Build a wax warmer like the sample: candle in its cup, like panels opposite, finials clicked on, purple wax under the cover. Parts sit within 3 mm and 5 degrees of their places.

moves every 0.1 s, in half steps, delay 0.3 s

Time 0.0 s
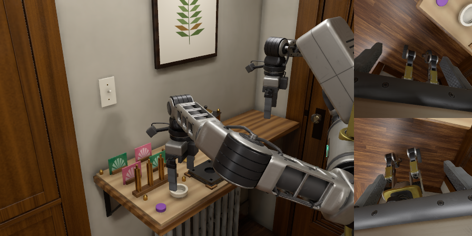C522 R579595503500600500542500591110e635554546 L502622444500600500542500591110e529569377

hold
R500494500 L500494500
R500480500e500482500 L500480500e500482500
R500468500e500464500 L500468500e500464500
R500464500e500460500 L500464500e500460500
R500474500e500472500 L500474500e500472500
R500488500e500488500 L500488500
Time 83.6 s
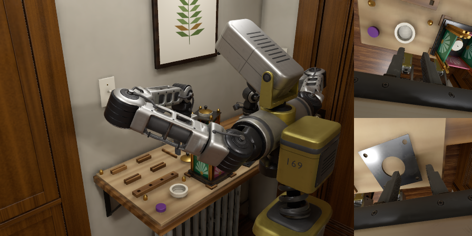C522 R577658568500600500564500577048e647588581 L500630496500600501573499568032e466566432

L478502480
hold
R500500500
hold
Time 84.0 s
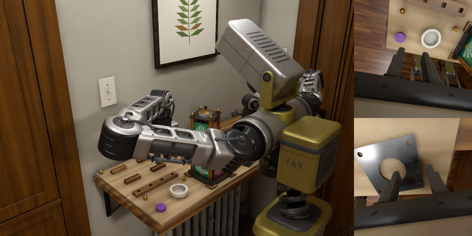C522 R577663567500600500560500580048e645590582 L486630482500600501573499568032e467574412

R500502500
R500512500
R499524499501502501500
R500528500
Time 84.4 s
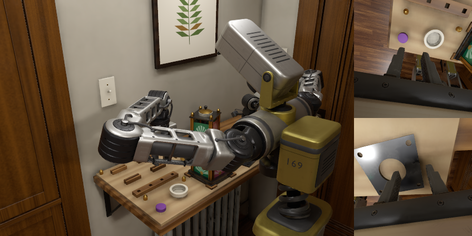C522 R577663567500600500560500580048e646590582 L485630481500600500573500568032e467575411

R500526500500500500490
R500518500
R500510500
R500504500
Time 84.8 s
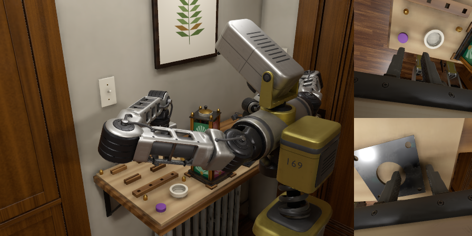C522 R577667567500600500561500579048e645591582 L485630481500600500573500568032e467575411

R500502500
hold
R500500500500500500488
hold
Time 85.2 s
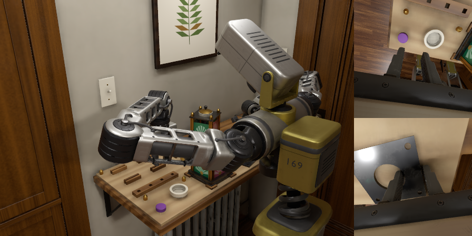C522 R577670567500600500561500580038e644592583 L485630481500600500573500568032e467575411

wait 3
R500500500500500500494
hold
hold
R500482500
R500460500
R499430499
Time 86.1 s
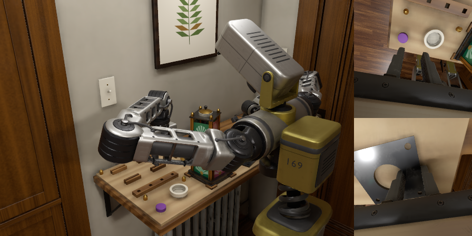C522 R577670567500600500561500580030e644592583 L485630481500600500573500568032e467575411

R496404496
R481392483500502500500
R461394465500506500500e458446513
R436404442500510500500
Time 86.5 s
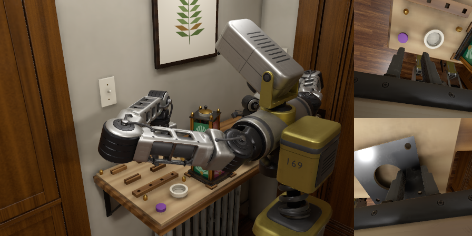C522 R577662567500600500561500580030e646590581 L485630481500600500573500568032e467575411

R417420422500512500500
R406450413500512500500
R404478413499512501500e357440497
R408494414497512500500e362450483
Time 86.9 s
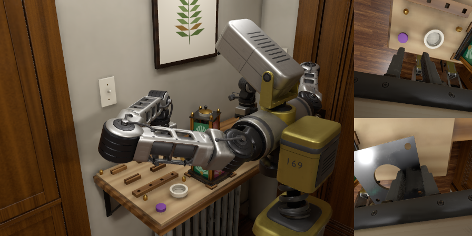C522 R569639560500600501564500577030e637580584 L485630481500600500573500568032e467575411

R414500419499512501500e373466474
R435506441497510503500e408484476
R459512465497506503500
R479510484
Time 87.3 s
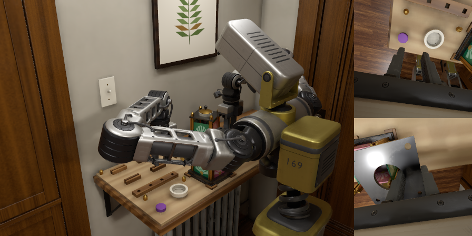C522 R550632541501600501570499571030e607566583 L485630481500600500573500568032e467575411

R491506492
hold
R497500500
hold
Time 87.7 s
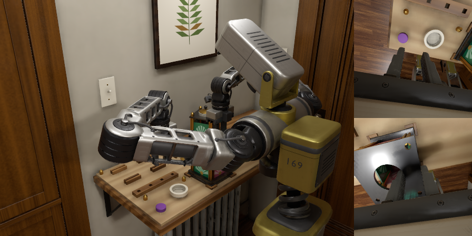C522 R540634532500600500574500568030e592564579 L485630481500600500573500568032e467575411

hold
hold
R500500500
R499506501
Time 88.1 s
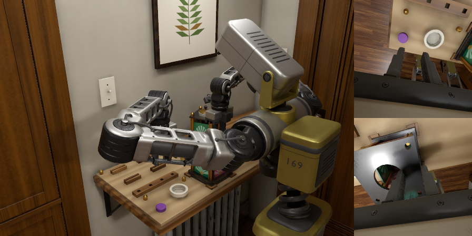C522 R539634532500600500574500568030e592564579 L485630481500600500573500568032e467575411

R499510501
R500510500
R500510500
R500510500
R500510500
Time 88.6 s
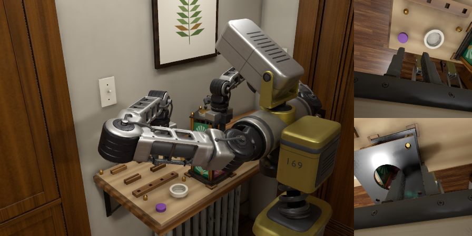C522 R539636532500600500574500568030e591565580 L485630481500600500573500568032e467575411

R500512500
R500512500
R500510500
R500508500
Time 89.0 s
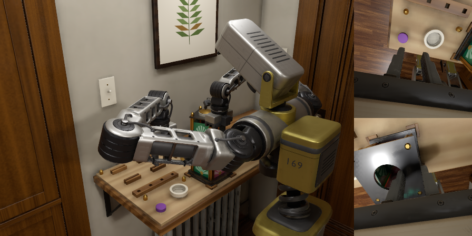C522 R539638532500600500574500568030e591566580 L485630481500600500573500568032e467575411

hold
hold
hold
R500502500500500500513
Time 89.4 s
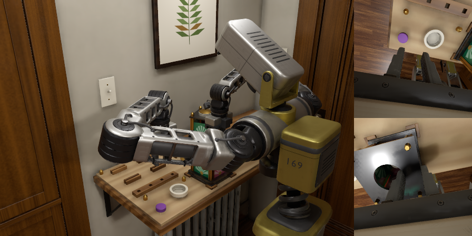C522 R539641532500600500574500568030e590567580 L485630481500600500573500568032e467575411

hold
hold
hold
R500498500
R500488500
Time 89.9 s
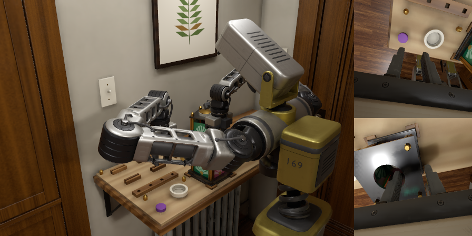C522 R539641532500600500574500568043e590567580 L485630481500600500573500568032e467575411

R497474503
R485472519
R471478538501500501489
R452490562503500503500e501502501
R435496581504500504500e494508500
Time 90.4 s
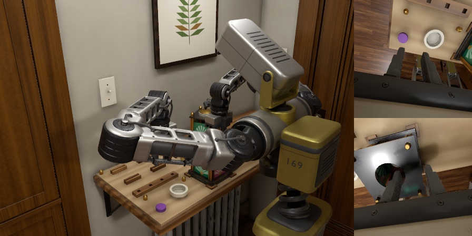C522 R539638532500600500574500568043e591566580 L485630481500600500573500568032e467575411

R427500593504500504500e486514501
R427502596504500504500
R426504597506500505500
R426508597507500504500
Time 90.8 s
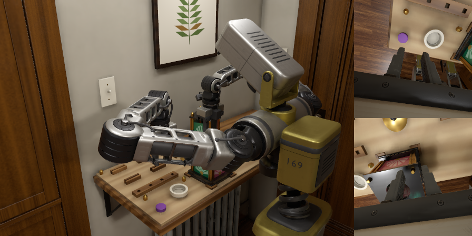C522 R529635545498600502574500568032e591567580 L485630481500600500573500568032e467575411

R426524597507500504500
R424542599506500505500
R424564596506500505500
R428580591506500505500
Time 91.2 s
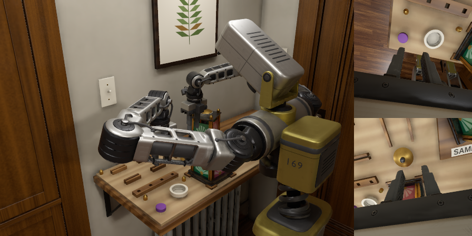C522 R513636565496600505574500567032e585572580 L485630481500600500573500568032e467575411

R443584572506500505500
R459580552
R477560528
R491540510
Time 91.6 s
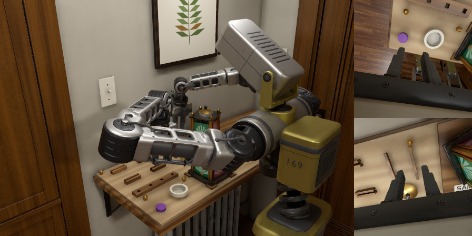C522 R498648585493599508574500567032e573583577 L485630481500600500573500568032e467575411

R496520502
hold
hold
hold
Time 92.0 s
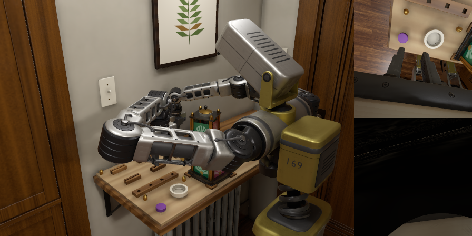C522 R492661593492599510574500567032e566593573 L485630481500600500573500568032e467575411

R500510497501498501500
R500522494
R500528494e500506500
R500526497501500501490
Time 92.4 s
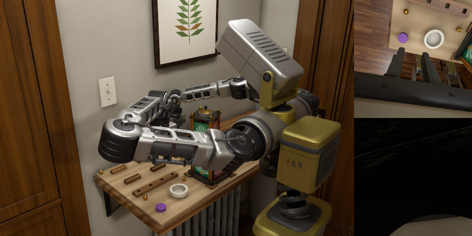C522 R492662593491599510574500567032e566594573 L485630481500600500573500568032e467575411

R500518500
R500510500
hold
R500502500
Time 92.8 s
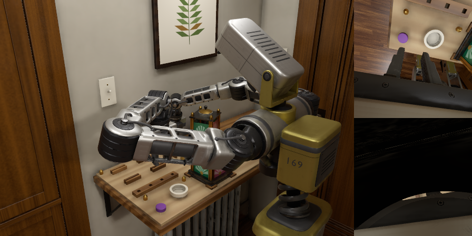C522 R492667592490599511573500568027e566595573 L485630481500600500573500568032e467574411

R500500500500500500477
R500500500
hold
hold
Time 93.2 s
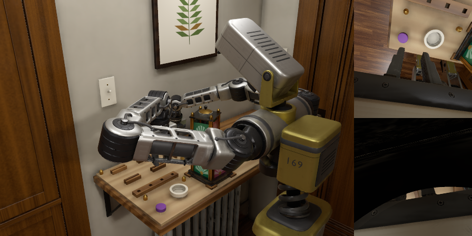C522 R492669592490599511573500568022e566596573 L485630481500600500573500568032e467574411

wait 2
R500488500
R503470497
R512444484
R524426468
R543414447499500499500
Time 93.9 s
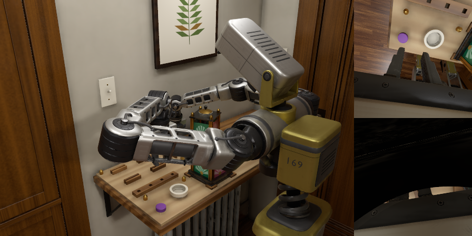C522 R492668592490599511573500568015e566595573 L485630481500600500573500568032e467574411

R556410429
R565410419e560424514
R569414414
R571428413
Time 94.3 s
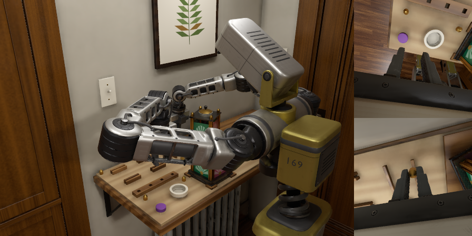C522 R497653585490599511573500568015e573585578 L485630481500600500573500568032e467574411

R569446412
R568472413
R568492413497500497500
R564500417e520478496
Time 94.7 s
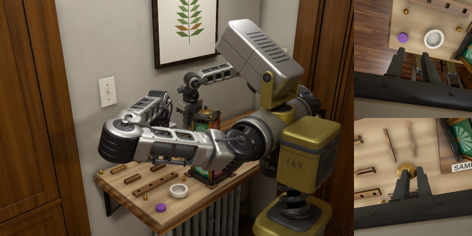C522 R511635568490599511573500568015e586570580 L485630481500600500573500568032e467575411

R556500426e514476494
R540500447
R523502469
R511502485
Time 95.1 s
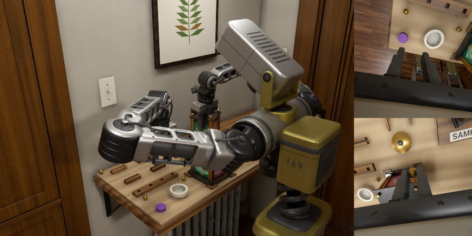C522 R526631550490599511573500568015e592565580 L485630481500600500573500568032e467575411

R505500494
hold
R500500500
hold
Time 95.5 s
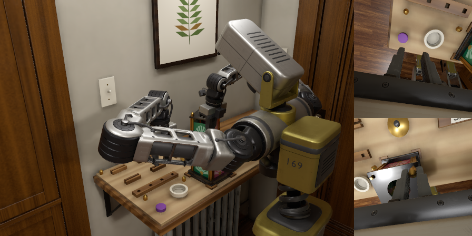C522 R532632542491599510573500568015e593562579 L485630481500600500573500568032e467575411

hold
R499508499501500501500
R499516499
R499520499
R499518501
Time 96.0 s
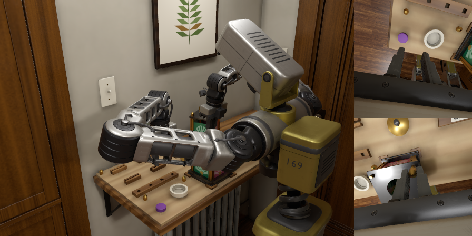C522 R532632541491599510573500568015e593562579 L485630481500600500573500568032e467575411

R500518500
R500518500
R500518500
R500518500
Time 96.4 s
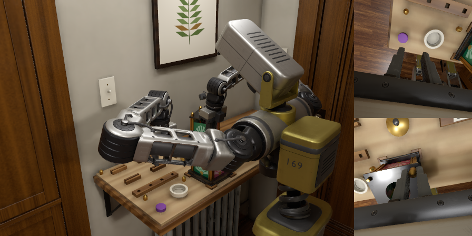C522 R532636541490599511573500568015e592564579 L485630481500600500573500568032e467575411

R500522500
R501528501
R501526501499500499500
hold
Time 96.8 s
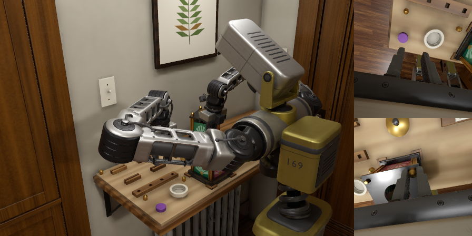C522 R531638541489599511573500568015e591565580 L485630481500600500573500568032e467575411

R503518500
R503508500
R501502501
R501496501
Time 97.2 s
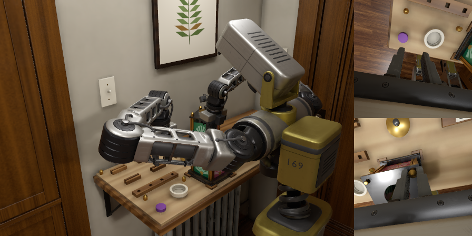C522 R531638541489599512573500568015e591565580 L485630481500600500573500568032e467575411

R500494500
R500494500
hold
hold
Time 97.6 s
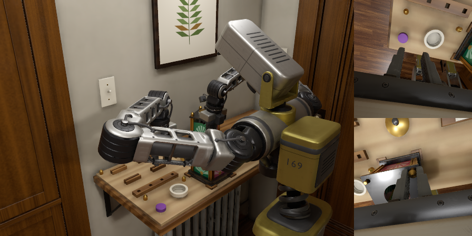C522 R531638541490599511573500568015e591565580 L485630481500600500573500568032e467575411

R500502500
R500508500500500500511
hold
hold
hold
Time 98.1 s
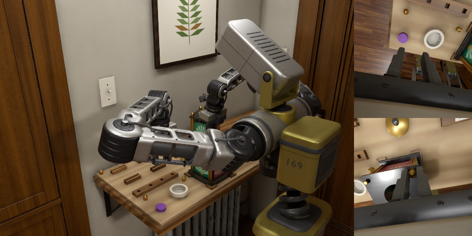C522 R531638541490599511573500568015e591565580 L485630481500600500573500568032e467575411

R501498499
R501482499 L505500507500488500500
R503466503e512482495 L509500517499472499500
R516460515499502499500e534480501 L519500530498450496500
R537464531497500497507 L525500541497428494500
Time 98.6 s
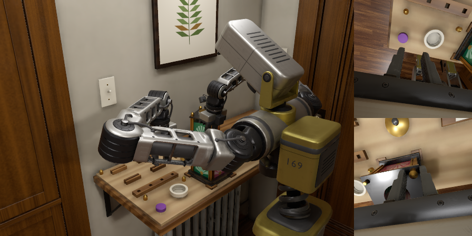C522 R531638541490599511573500568026e591566580 L485630481500600500573500568032e467575411

R565478551496500496500 L529500551497414494500e497468557
R590494568494500495500 L532500554500410494500e503466556
R600502577494500495500 L534502555501408493500e504472552
R604502578494500495500 L534510555501406493500e504478552
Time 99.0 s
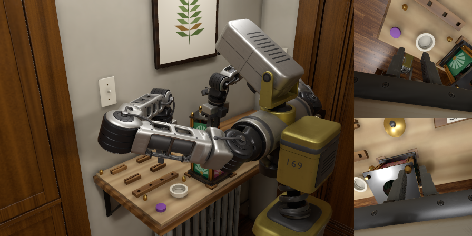C522 R535631544491599510574500568026e598563580 L488630487503600499545500589032e466571419

R603502580495500493500 L531534555501406493500e503486556
R603500580494500492500 L530558557504406493500e502494561
R602500578494500492500 L530578557505408494500
R593500573494500495500 L530590554504412496500
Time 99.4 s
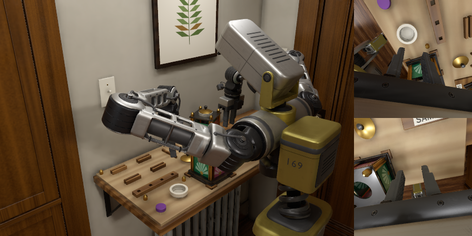C522 R556630560494600506574501568033e626571584 L496631499507600502479500598032e467565431

R571502556497500494500 L523592543504428496500
R546502536498500496500 L516586530504448498500
R521500519 L506566514504472498500e503518541
L503542506503490500500e501510520
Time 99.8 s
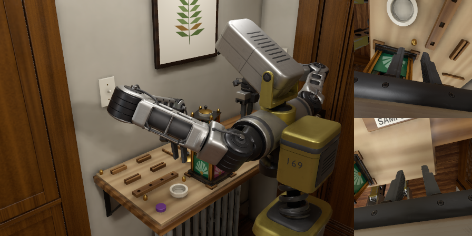C522 R577630576498600501574501568033e650584579 L502647511507599509422500563032e467565446

R501500501 L499518501
L499506499
hold
hold
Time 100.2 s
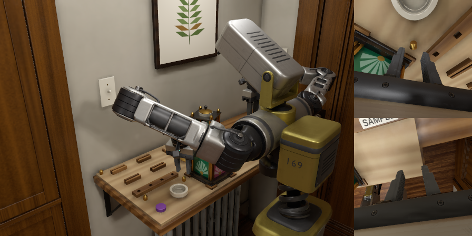C522 R583630581499600500573501568033e654588576 L504661515506599513409500542032e468569456

L500512500
L501526499
L501530499499498499500
L500528500499498499490e493526507
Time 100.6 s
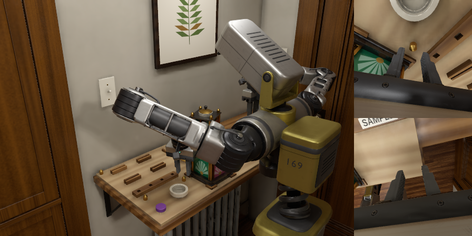C522 R583630581500600500574500568033e654588576 L504662515506599513409500542032e468569456

L499520501e495524506
L500512500
hold
hold
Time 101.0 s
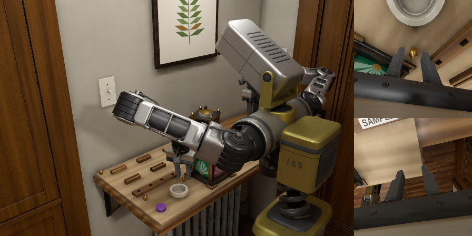C522 R583630581500600500574500568033e654588576 L504667515506599512409501542030e467573458

hold
L500500500500500500478
hold
hold
hold
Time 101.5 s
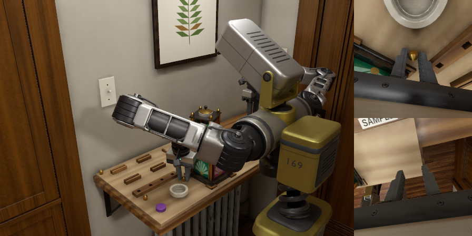C522 R583630581500600500574500568033e654588576 L504669515506599512409500541022e467575458

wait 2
L500482500
L500460500
L500430500
L501408501
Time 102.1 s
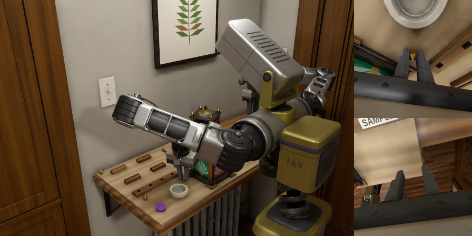C522 R583630581500600500574500568033e654588576 L504669515506599512409500541015e467575458

L509394502500502500500
L521394503500506500500e519448479
L553406510499514501500
L584422517499524501500
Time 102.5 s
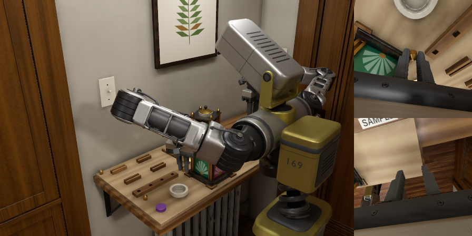C522 R583630581500600500574500568033e654588576 L504655515506599513409500541015e467568453

L609452523500530500500
L622478526500532500500
L625496526500532500500e557482589
L616500524501530499500e559488581
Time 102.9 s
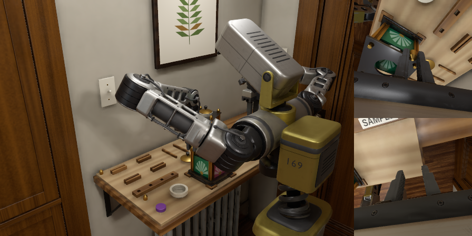C522 R583630581500600500574500568033e654588576 L515635517506599512414499551015e473558454

L584500517501522499500
L550500510501514499500
L523502505
L509502502499502499500
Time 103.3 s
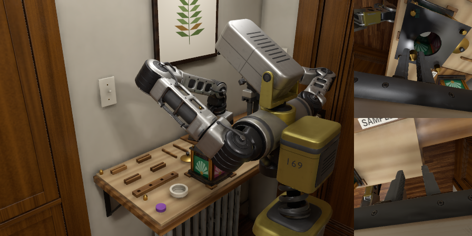C522 R583630581500600500574500568033e654588576 L541632522508599510428499569015e485554472

L503500503
L501500501500500500500
L500500500
hold
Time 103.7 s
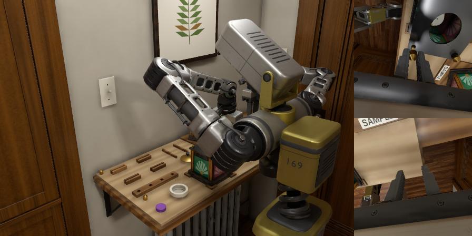C522 R583630581500600500574500568033e654588576 L548632524510599509432500574015e488554477

hold
L497506500
L497514500499500499500
L499518499
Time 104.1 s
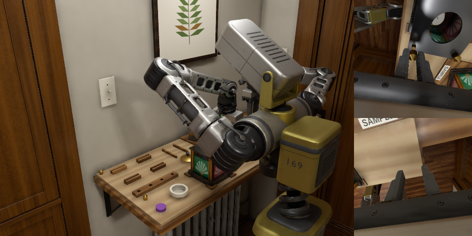C522 R583630581500600500574500568033e654588576 L548632524510599509432500574015e489554477

L500516500
L500516500
L500518500
L500520500
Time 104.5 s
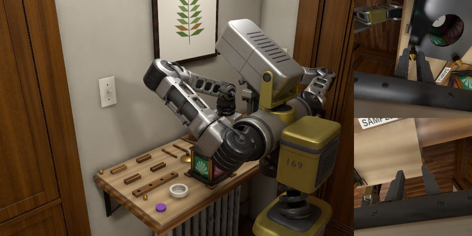C522 R583630581500600500574500568033e654588576 L548635524510599509432501574015e488555478

L500518500
L499520499
L499526499
hold
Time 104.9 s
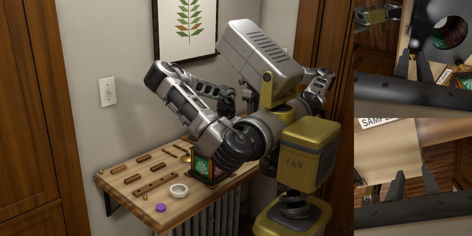C522 R583630581500600500574500568033e654588576 L548638524511599509432500574015e488557479

hold
L497516497
L497508497
L499500499
L499494499
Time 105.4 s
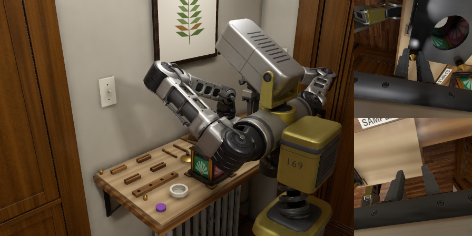C522 R583630581500600500574500568033e654588576 L548638524511599510432500574015e488557479

L499492499
hold
hold
hold
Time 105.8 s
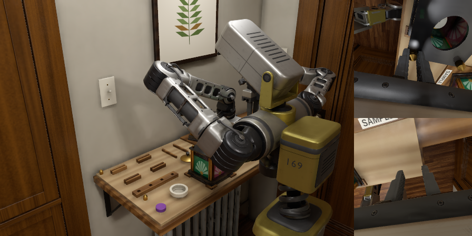C522 R583630581500600500574500568033e654588576 L548638524511599509432501574015e488557479

L500502500
L500508500500500500511
hold
hold
hold
